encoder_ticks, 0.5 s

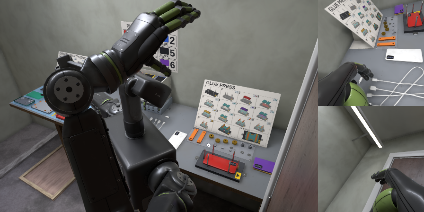R joints 51 140 51 91 -55 73 -140, 54 -196 771, 91 15 -39, 39 4 92, 96, tips 15 -12 123, 21 106 124, 4 106 125, -13 107 122, -28 104 102. L joints 92 105 -95 100 115 -68 -27, 316 486 127, -22 -18 -96, -91 38 14, 68, tips 15 -5 125, 24 -88 126, 7 -89 125, -10 -40 66, -21 -39 60. Torso joints 444. Base. Camera -182 -570 920, 38 74 -55, 87 -48 -4
2633,3637,2632,3086,1420,2884,460,96,15,-12,123,21,106,124,4,106,125,-13,107,122,-28,104,102,3100,3239,967,3188,3351,1279,1741,68,15,-5,125,24,-88,126,7,-89,125,-10,-40,66,-21,-39,60,444,0,0,2048

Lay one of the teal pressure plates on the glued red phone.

2639,3630,2630,3102,1417,2882,467,96,15,-12,123,21,106,124,4,106,125,-13,107,122,-28,104,102,3163,3375,898,3043,3424,1128,1236,68,15,-6,125,24,-88,126,7,-89,125,-10,-40,66,-21,-39,60,449,0,0,2048
